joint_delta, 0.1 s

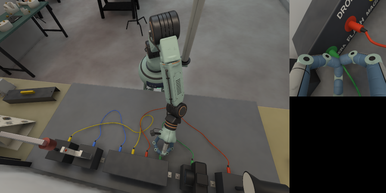R joints -21 27 114 59 -35 132, 580 110 41, 78 -20 -60, -62 -8 -78, 1, tips 0 -3 129, 9 6 133, -9 7 132. Torso joints 205. Base. Camera 683 114 753, -52 -18 -84, -18 98 -9

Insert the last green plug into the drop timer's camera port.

R509520465503510487510t500511491i477486478m523485479 B500500500
